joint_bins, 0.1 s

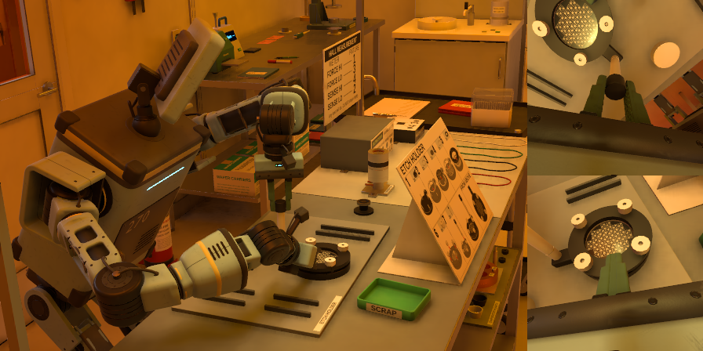R joints 102 38 -69 94 -71 53 -41, 572 -44 55, 10 82 -56, 99 -11 1, 0. L joints 143 15 -92 92 -68 93 14, 473 19 154, 0 0 -100, -89 -46 0, 25. Torso joints 354. Base. Camera 1175 -1488 832, -42 84 -34, 90 43 -5

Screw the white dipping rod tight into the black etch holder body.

128 128 128 128 128 128 128 0 125 128 131 128 126 130 86 45 128 128 128 128
